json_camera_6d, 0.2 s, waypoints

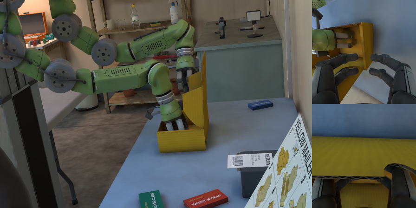R 94 123 1526, 38 89 26, 10 -32 94, 9, tips 18 -14 125, 18 11 125, -18 14 129, -18 -14 128. L 123 -28 1635, 9 97 -21, 31 18 93, 24, tips 18 20 130, 18 -20 131, -18 -20 131, -18 20 131. Base. Camera 594, -13 -94 -30
{"right": {"position": [0.094, 0.123, 1.526], "rotation": [-0.918, 0.338, 0.207, 0.096, -0.316, 0.944], "gripper": 0.009, "thumb": [0.018, -0.014, 0.125], "index": [0.018, 0.011, 0.125], "middle": [-0.018, 0.014, 0.129], "ring": [-0.018, -0.014, 0.128]}, "left": {"position": [0.123, -0.028, 1.635], "rotation": [-0.947, 0.154, 0.283, 0.309, 0.176, 0.935], "gripper": 0.024, "thumb": [0.018, 0.020, 0.130], "index": [0.018, -0.020, 0.131], "middle": [-0.018, -0.020, 0.131], "ring": [-0.018, 0.020, 0.131]}, "base": [0.000, 0.000, 0.000]}

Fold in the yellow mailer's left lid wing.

{"right": {"position": [0.092, 0.133, 1.528], "rotation": [-0.918, 0.333, 0.214, 0.103, -0.321, 0.941], "gripper": 0.022, "thumb": [0.018, -0.018, 0.130], "index": [0.018, 0.019, 0.130], "middle": [-0.018, 0.018, 0.130], "ring": [-0.018, -0.018, 0.130]}, "left": {"position": [0.146, -0.015, 1.584], "rotation": [-0.989, 0.135, -0.069, -0.037, 0.230, 0.972], "gripper": 0.024, "thumb": [0.018, 0.020, 0.130], "index": [0.018, -0.020, 0.131], "middle": [-0.018, -0.021, 0.131], "ring": [-0.018, 0.020, 0.131]}, "base": [0.000, 0.000, 0.001]}
